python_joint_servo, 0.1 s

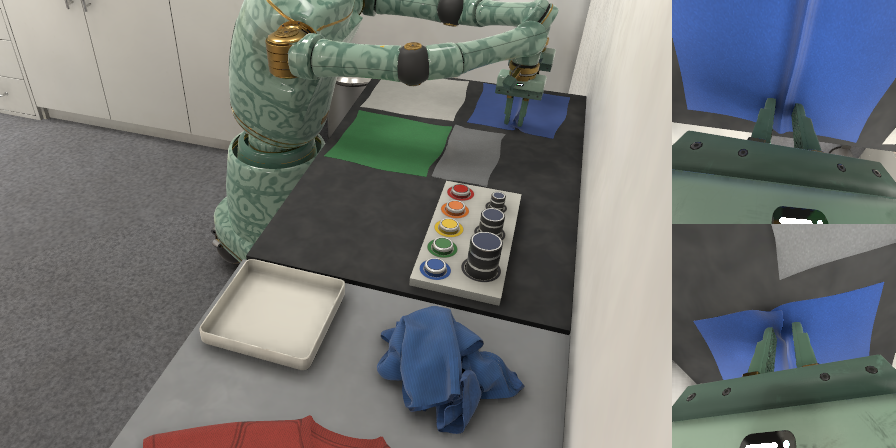R joints 118 8 -87 49 -129 117 -85, 713 -90 793, 0 -1 -100, -100 5 0, 22. L joints 110 3 -65 43 115 -130 -9, 723 90 793, 0 0 -100, -100 5 0, 23. Torso joints 82. Base. Camera 760 -1578 1553, -27 75 -61, 94 33 0
right.servo_j([2.056, 0.138, -1.521, 0.855, -2.252, 2.040, -1.491])
right.gripper.move(0.022)
left.servo_j([1.917, 0.060, -1.129, 0.756, 2.014, -2.276, -0.165])
left.gripper.move(0.023)
torso.move(0.082)
base.move(0.000, 0.000, 0.000)

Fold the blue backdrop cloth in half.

right.servo_j([2.055, 0.128, -1.525, 0.834, -2.250, 2.045, -1.496])
right.gripper.move(0.012)
left.servo_j([1.917, 0.059, -1.129, 0.753, 2.011, -2.273, -0.169])
left.gripper.move(0.013)
